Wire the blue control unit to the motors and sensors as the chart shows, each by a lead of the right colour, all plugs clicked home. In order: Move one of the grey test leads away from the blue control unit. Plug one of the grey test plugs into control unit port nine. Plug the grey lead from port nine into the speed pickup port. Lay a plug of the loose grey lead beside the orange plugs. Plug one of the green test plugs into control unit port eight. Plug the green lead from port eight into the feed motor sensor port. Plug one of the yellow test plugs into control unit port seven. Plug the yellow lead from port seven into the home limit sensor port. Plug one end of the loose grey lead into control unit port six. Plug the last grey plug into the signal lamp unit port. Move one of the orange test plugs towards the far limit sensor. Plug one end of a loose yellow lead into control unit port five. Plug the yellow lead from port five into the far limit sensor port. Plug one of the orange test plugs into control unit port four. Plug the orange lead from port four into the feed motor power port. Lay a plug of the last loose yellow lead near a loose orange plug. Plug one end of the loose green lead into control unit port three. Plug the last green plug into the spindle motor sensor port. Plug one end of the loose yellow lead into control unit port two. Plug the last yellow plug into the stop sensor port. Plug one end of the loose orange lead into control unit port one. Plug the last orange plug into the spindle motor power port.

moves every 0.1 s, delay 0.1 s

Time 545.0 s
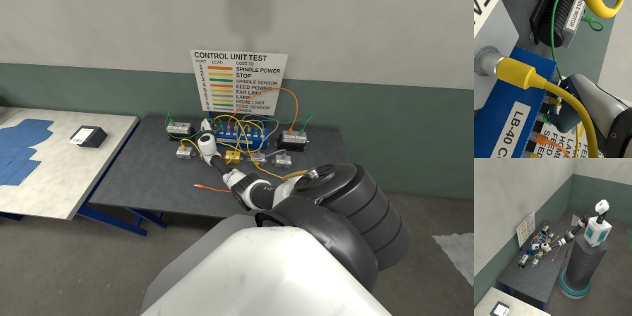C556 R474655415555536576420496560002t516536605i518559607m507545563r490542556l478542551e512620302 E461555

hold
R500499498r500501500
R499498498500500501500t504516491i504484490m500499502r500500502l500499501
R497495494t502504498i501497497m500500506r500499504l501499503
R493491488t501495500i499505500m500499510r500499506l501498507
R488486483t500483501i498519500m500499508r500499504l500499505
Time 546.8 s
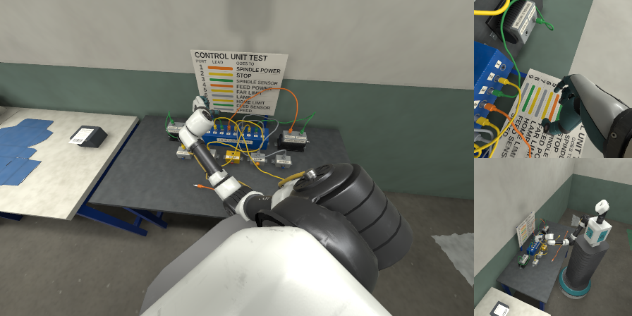C556 R478616400549546574416503554044t515507619i515587620m507543574r490540566l478539559e509624290 E461555

R540500467483491500500
R540501467483491500500
R539502468483491499500t500503497i500495493
R535502471485492499500t501512488i502488487
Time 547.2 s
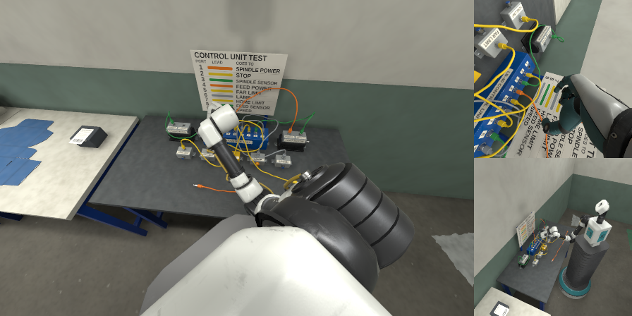C556 R491617387539561569409512541044t515507619i515587620m507543574r490540566l478539559e522627290 E461555

R528501477488495500500t501512488i502489489
R516500487492498500500t501510491i501490494
Rt501507497i501494499
R499499499t501503499i501495500
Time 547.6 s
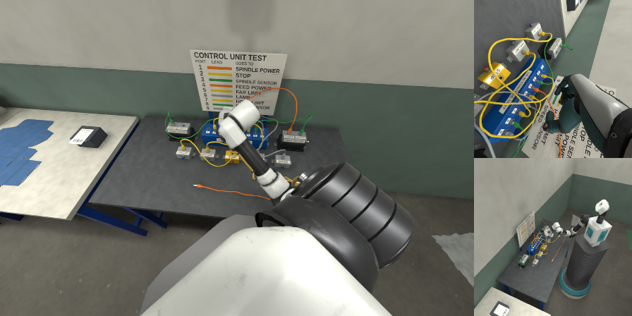C556 R500618379535571562407518532023t516520607i517572608m507543574r490540566l478539559e544625295 E461555

Ri500496500
Rt500501500i500497500
Rt500503500
Rt500504500 B496498504
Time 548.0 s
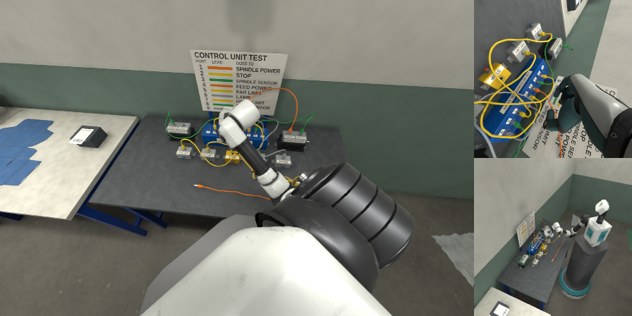C556 R501619379535571561407518532017t517523606i517567608m507543574r490540566l478539559e545625295 E461555

Rt500502499i500497499m500500499 B490495509
Rt500499500i500500501m499500500 B483492515
Rt500500501i500501500 B477489520
Rm500500501 B471486526
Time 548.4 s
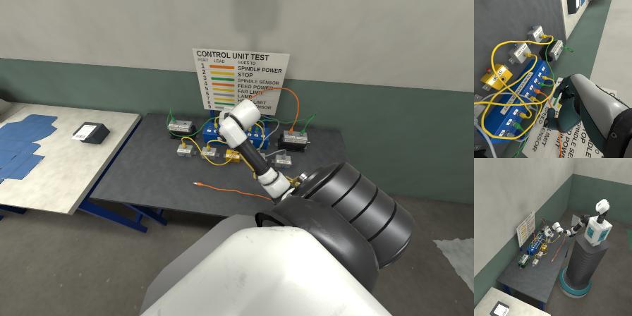C556 R501619379535571561407518532015t517525606i517567608m506543574r490540566l478539559e547625294 E461555

B466483530
B461481534
B457479538
B455477541
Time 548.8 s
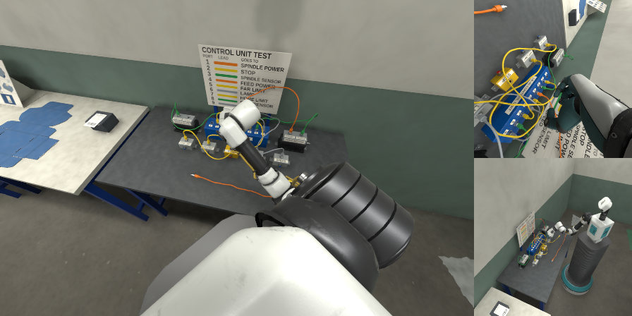C556 R501619379535571561407518532014t517526607i517567608m506543575r490540566l478539559e544625295 E461555

B453476543
B452475544
B451475544
B450474545
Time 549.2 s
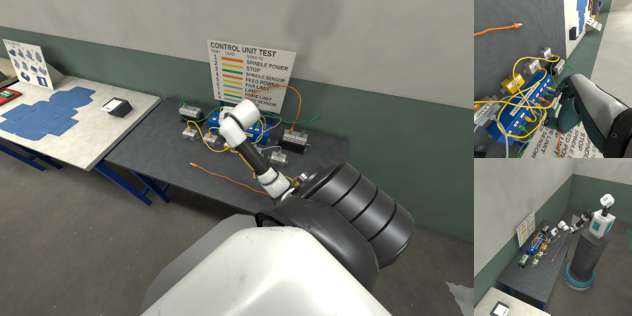C556 R501619380535571561407518532014t517526607i517567608m506543575r490540566l478539559e543625296 E461555

B452475544
B453476543
R498499500 B455477540
B458479538
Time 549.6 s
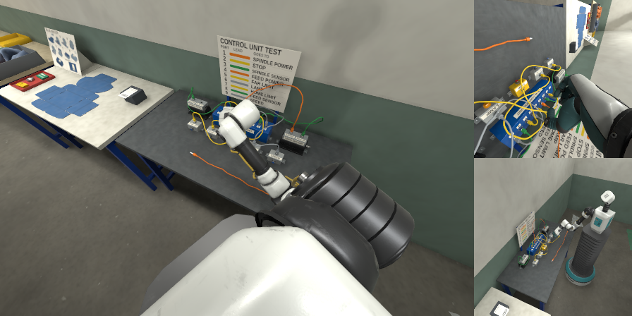C556 R500618379535571561407518532014t517526607i517567608m506543575r490540566l478539559e544625295 E461555

B463482533
B467484529
B472486525
B478489520
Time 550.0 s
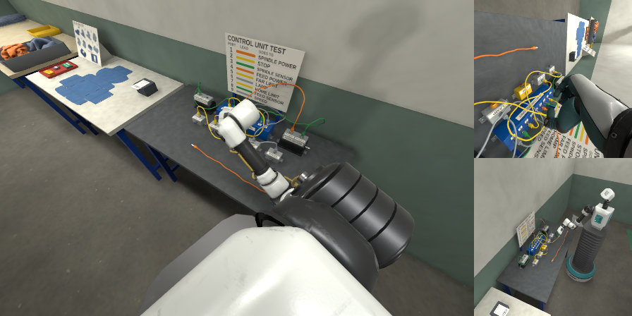C556 R500618380535571561407518532014t517526607i517567608m506543575r490540566l478539559e543625295 E461555

B485493514
B491496508
hold
hold
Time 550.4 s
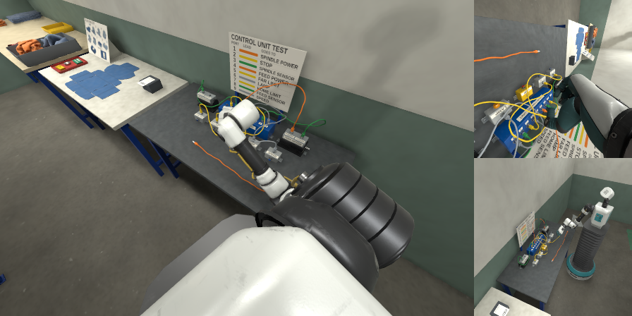C556 R500618379535571561407518532014t517526607i517567608m506543575r490540566l478539559e542625295 E461555

hold
hold
hold
hold
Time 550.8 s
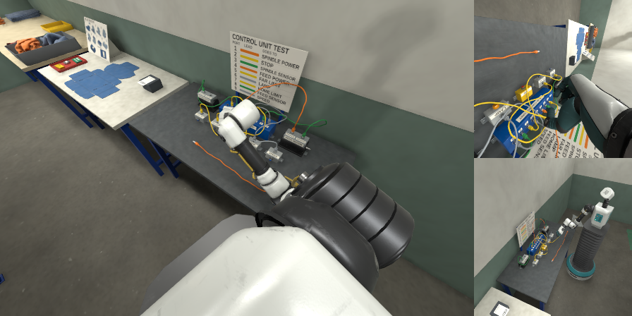C556 R501619379535571561407518532014t517526607i517567608m506543575r490540566l478539559e545625295 E461555

hold
hold
hold
R503501497497498498500
R507504495494495496500
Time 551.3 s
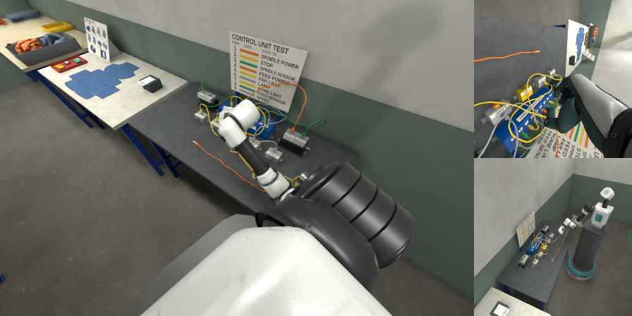C556 R500619379535571561407518532014t517526607i517567608m506543575r490540566l478539559e544625295 E461555

R512506494491492495500
R515508492488490494500
R516509491486490494500
R515509491485490494500
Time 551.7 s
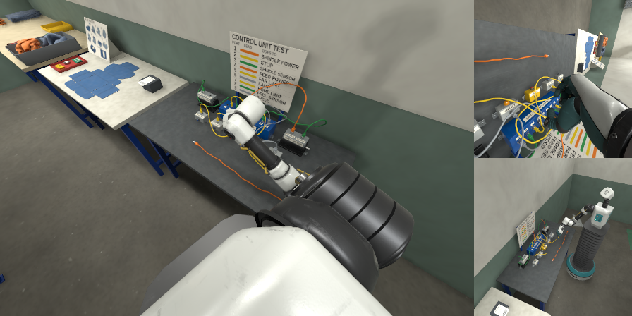C556 R505622377534576556406528520014t517526607i517567608m506543575r490540566l478539559e557619300 E461555

R515509491486491494500
R515510491485491495500
R516511491484491495500
R517510491484491496500
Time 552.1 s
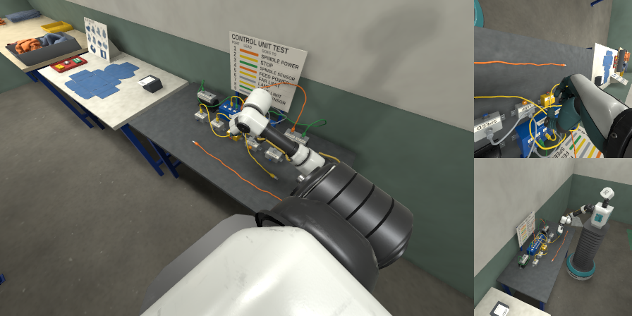C556 R512627373534583544407538500014t517526607i517567608m506543575r490540566l478539559e574606308 E461555

R516510491484492497500
R517511491484493497500
R517512491483493498500
R518512491483493499500
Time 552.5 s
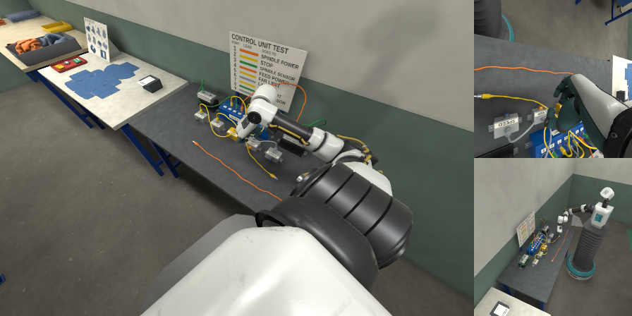C556 R520632368534590528411540480014t517526607i517567608m506543575r490540566l478539559e583592313 E461555

R519512491483494500500
R520513490483495501500
R520513489482496502500
R521514489482496503500
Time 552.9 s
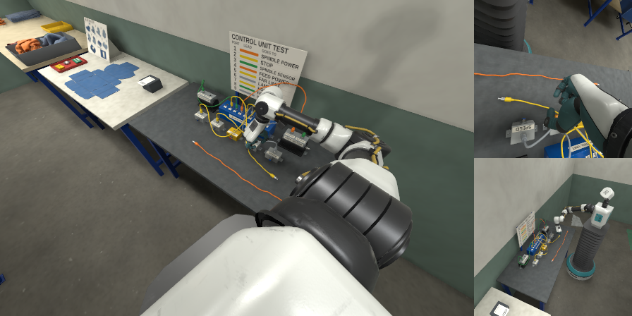C556 R529639363532595505414531460014t517526607i517567608m506543575r490540566l478539559e587585315 E461555

R522514489483497504500
R523515489483498505500
R521518490486499505500
R518522490488500505500
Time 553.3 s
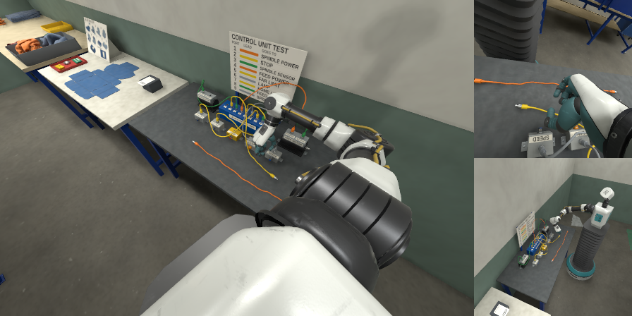C556 R537645358527595485414516452014t517526607i517567608m506543575r490540566l478539559e587585315 E461555

R512526493492500503500
R505528496496500502500
R501524498
R499517499
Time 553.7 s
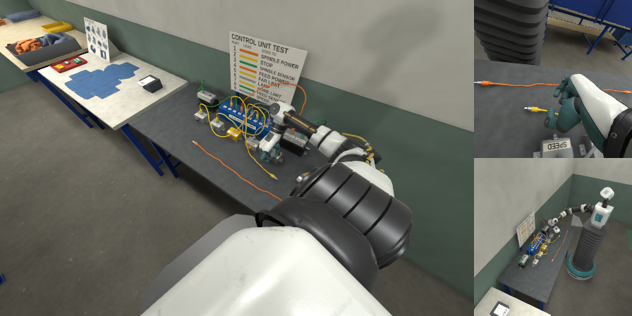C556 R543658355521594472413504450014t517526607i517567608m506543575r490540566l478539559e582595312 E461555

R499509499
hold
hold
hold
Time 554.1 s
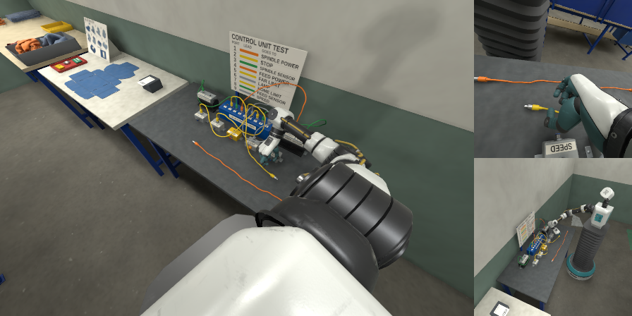C556 R543662355521594473413505450014t517526607i517567608m506543575r490540566l478539559e580597311 E461555

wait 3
R499498500
hold
R499499500
hold
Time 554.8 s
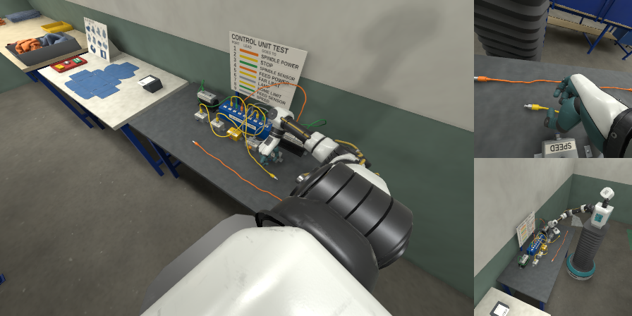C556 R543661355521594473413505450014t517526607i517567608m506543575r490540566l478539559e580597312 E461555

hold
R499492499
R499484499
R499477499
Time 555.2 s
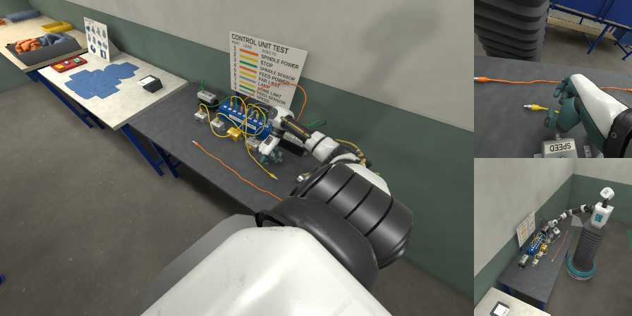C556 R543659355521594473414505450014t517526607i517567608m506543575r490540566l478539559e582595312 E461555

R500475498
R501479496499497499500
R502486493497494498500
R503499490496491497500
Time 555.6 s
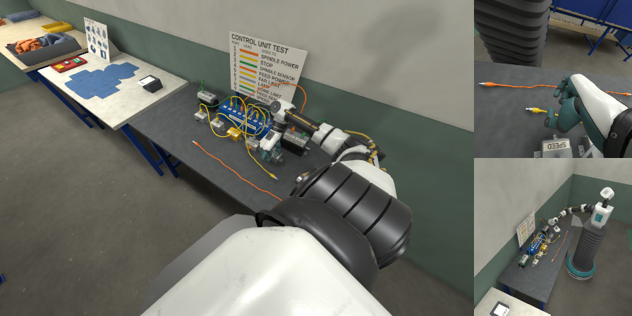C556 R543651354523593473415506447014t517526607i517567608m506543575r490540566l478539559e585589314 E461555

R504512489496490497500
R503525491497492498500
R501533495
R499537497500498499500
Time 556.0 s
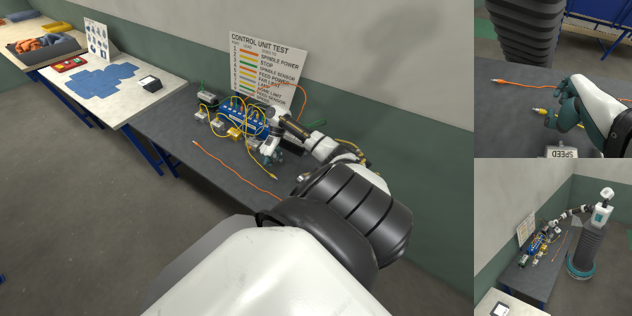C556 R545658351529591471422505438014t517526607i517567608m506543575r490540566l478539559e580597312 E461555

R499534498500499499500
R499528498
R499519499
R499509499
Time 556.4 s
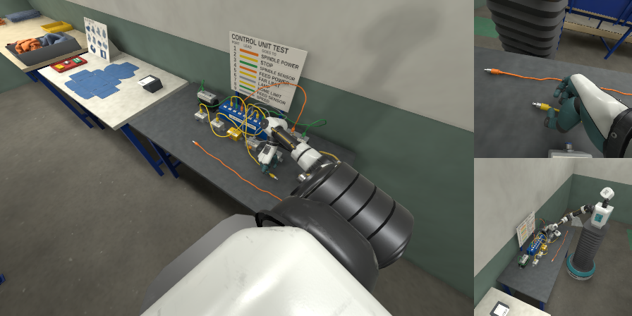C556 R545673350530591471423505437014t517526607i517567608m506543575r490540566l478539559e569608309 E461555

hold
R500499500
hold
hold
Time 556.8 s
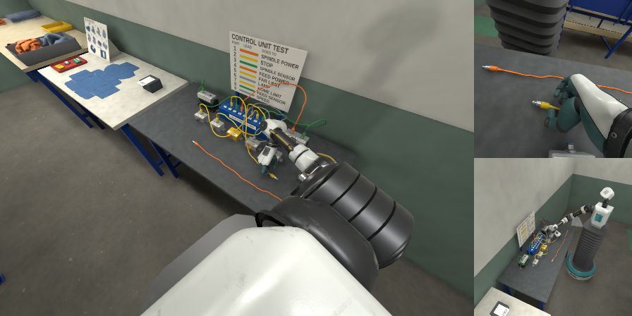C556 R545674350530591471423505437014t517526607i517567608m506543575r490540566l478539559e568609309 E461555

R499498499
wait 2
R504502495t501501499
R508507491t501505498i501496499m500500499r500500499
R508510492t500502499i500499500r499500500
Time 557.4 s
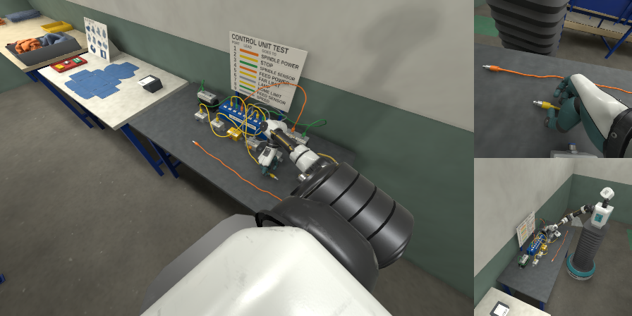C556 R547676349530591472423506437013t517528606i518567607m506543574r490540566l478539559e570609308 E461555

R504511495t500505498i500495498m500500498r500500499l501500499
R501511497t500499501i500500501m500500501r500500501l501500500
R499509498t500502500i500496499m500500499r500500499l500500499
R499507499t500498501i500501501m500500501r500500501l500500501
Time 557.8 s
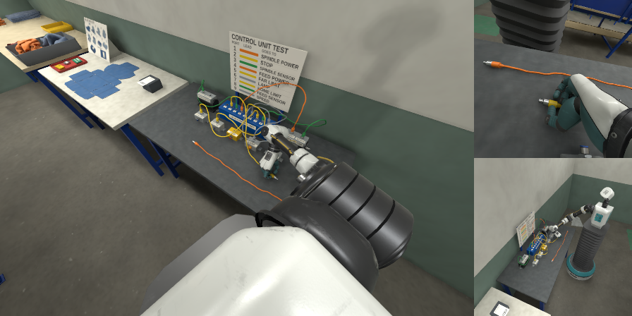C556 R548681348530591471423505437009t517530606i518564607m506543574r490540566l479539559e568610307 E461555

R499505499
R500502499
hold
Ri499501501
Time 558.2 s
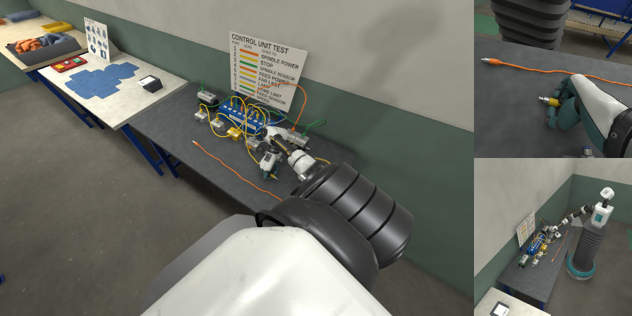C556 R548682348530591471423505437010t517529606i518564607m506543574r490540566l479539560e567611307 E461555

Rt500505500i500496501
R500499499500500500500
hold
Rt500501500i500495500
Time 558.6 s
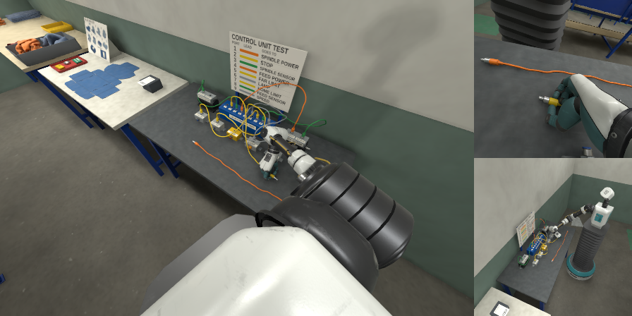C556 R548682348529591471423505437005t517533606i518561608m506543574r490540566l479539560e567611307 E461555

Rt501506496i502492496m500500499r500500498l500500499
Rt502516491i503484490m500500497r500500497l500500497
Rt503524485i505478484r500500497l501500497
Rt502519489i502482489m500500497r500500497
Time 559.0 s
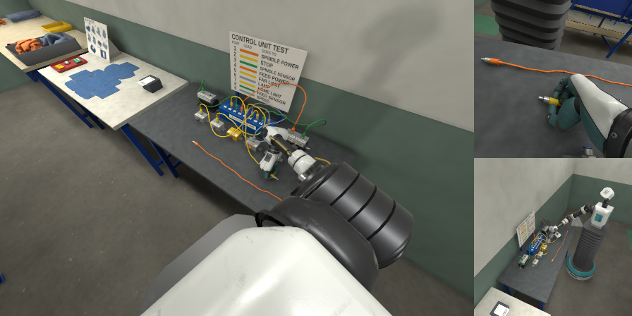C556 R548683347529591471423505437002t518534605i520558606m506543572r490540564l479539557e567611307 E461555

Rt502515493i501486493m500500497r500500497l501501498
Rt501510495i501490495m500500497r500500497l501500498
Rt501509495m500500497r500500497l500500498
Rt501510495m500500497r500500497l500500498
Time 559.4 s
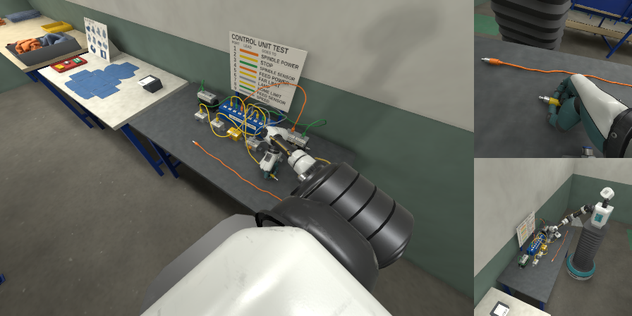C556 R548682347529591471423505437002t517534606i518559607m507543568r490540560l479540555e567611307 E461555

Ri502490495m500500497l500500498
R499497500m500500497r500501497l500501498
R499496500l500501498
R499494499
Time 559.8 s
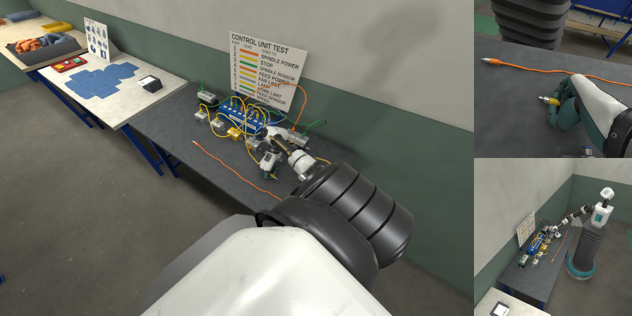C556 R548682348529591471423505437002t517534606i519559607m507543564r490541557l479540552e567611307 E461555

R500492499m500501499r499501499l500501499
R500491499
R499490499
R499491499m500501499r500502499
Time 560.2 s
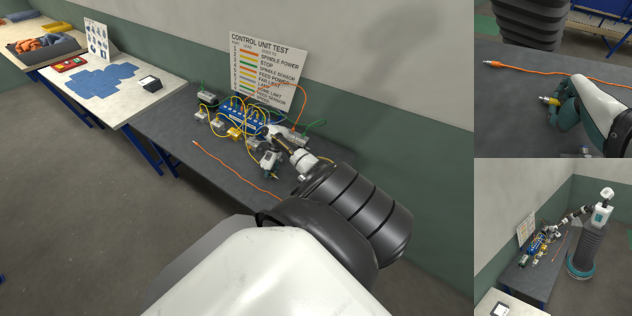C556 R548680347529591471423505437003t517534606i519559607m507544563r490542556l478541551e569610307 E461555

R499492500
R499495499
hold
R500498499
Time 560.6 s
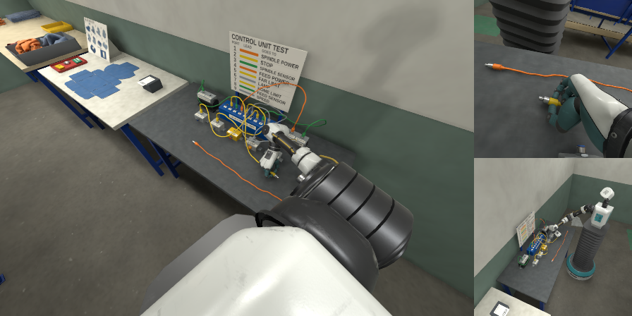C556 R548677347530591471423505437003t517534606i519559607m507545562r490543556l478542551e570609307 E461555

hold
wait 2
R496488501
R494476504
R492465506
